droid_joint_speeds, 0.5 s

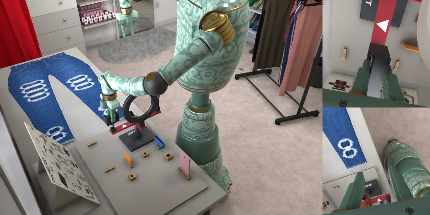R joints 99 72 -101 127 123 -104 -20, 340 -311 460, 0 0 -100, -96 -29 0, 41. L joints 61 20 -87 71 88 -87 104, 485 125 227, 5 2 -100, -42 91 0, 21. Torso joints 535. Base. Camera 427 1258 1144, -13 -78 -61, -98 18 -2

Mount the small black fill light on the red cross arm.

[0.00, 0.00, 0.00, 0.00, 0.00, 0.00, 0.00, 0.63, -0.04, -0.03, -0.02, -0.06, -0.10, 0.07, -0.01, 1.00, 0.000, 0.000, 0.000, 0.000]
